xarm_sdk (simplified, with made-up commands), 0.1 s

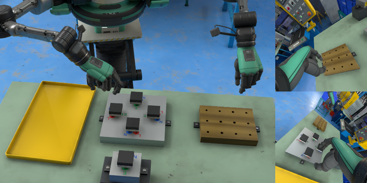R 540 -62 173, 0 0 -100, 31 95 0, 60, tips 15 9 124, 24 84 125, 7 84 125, -10 40 66, -22 39 59. L 587 392 165, -1 1 -100, -100 2 1, 13, tips 15 -27 124, 15 -67 126, 7 -44 74, -10 -40 66, -21 -39 60. Base. Camera 1456 -86 997, -73 11 -68, 15 99 0
right.set_servo_cartesian([540.5, -62.2, 173.1, 179.9, -0.2, 161.7])
right.set_gripper_position(532)
right.move_thumb(14.9, 8.8, 124.0)
right.move_index(24.1, 83.8, 125.1)
right.move_middle(6.9, 84.0, 125.0)
right.move_ring(-10.1, 40.1, 65.7)
right.move_little(-21.7, 39.3, 59.3)
left.set_servo_cartesian([587.2, 392.0, 164.8, 179.4, 0.3, -91.2])
left.set_gripper_position(113)
left.move_thumb(14.8, -27.4, 124.4)
left.move_index(15.3, -66.6, 125.8)
left.move_middle(6.5, -43.7, 73.7)
left.move_ring(-9.6, -40.5, 66.5)
left.move_little(-21.0, -39.4, 59.9)
base.move(0.0, 0.0, 0.0)

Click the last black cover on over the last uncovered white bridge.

right.set_servo_cartesian([534.2, -114.9, 182.3, 180.5, -0.2, 160.6])
right.move_thumb(15.0, 8.2, 124.0)
right.move_index(24.0, 84.5, 125.1)
right.move_middle(6.9, 83.9, 125.0)
right.move_ring(-10.2, 40.1, 65.1)
right.move_little(-21.5, 39.2, 59.3)
left.set_servo_cartesian([587.1, 391.7, 164.8, 179.4, 0.4, -91.2])
left.set_gripper_position(114)
left.move_thumb(14.9, -27.5, 124.4)
left.move_index(15.1, -67.0, 125.8)
left.move_middle(6.5, -43.9, 73.1)
left.move_little(-20.8, -39.4, 60.0)
